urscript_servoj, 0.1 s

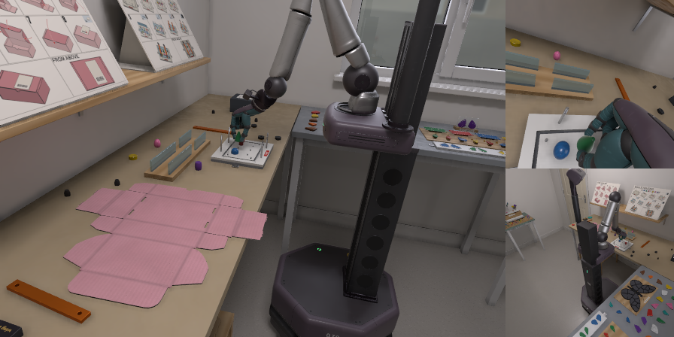R joints -3 33 10 132 49 -30 -8, 457 46 852, 8 15 -99, 86 -51 0, 12, tips 15 26 124, 16 62 125, 7 45 63, -10 42 56, -22 42 51. Torso joints 684. Base. Camera 173 1243 1294, 16 -89 -42, -97 -21 7
servoj([-0.0599, 0.5833, 0.1678, 2.3086, 0.8501, -0.5185, -0.1350])
rq_move(223)
set_thumb([0.015, 0.026, 0.124])
set_index([0.016, 0.062, 0.125])
set_middle([0.007, 0.045, 0.063])
set_ring([-0.010, 0.042, 0.056])
set_little([-0.022, 0.042, 0.051])
set_torso([0.684])
set_base([0.000, 0.000, 0.0000])

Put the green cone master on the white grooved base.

servoj([0.0170, 0.6628, 0.1820, 2.2984, 0.7081, -0.5656, -0.0569])
rq_move(255)
set_thumb([0.016, 0.037, 0.122])
set_index([0.017, 0.050, 0.122])
set_ring([-0.011, 0.042, 0.056])
